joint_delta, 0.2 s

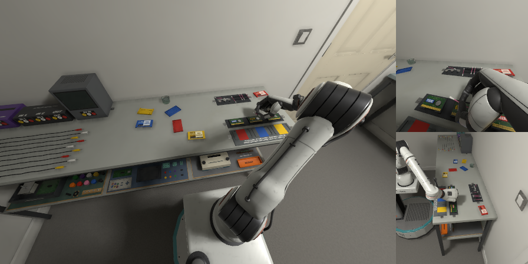R joints 54 34 88 -100 -87 141, 547 -314 58, 1 63 -78, 100 -2 0, 0, tips 25 58 154, 27 74 156, 9 64 89, -15 61 79, -31 60 72. Torso joints 376. Base. Camera 16 142 636, 62 -10 -78, -16 -99 0

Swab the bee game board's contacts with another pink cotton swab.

R515532469495479492500t501510495i501492496m500499500r500500500l501500500 B500500500
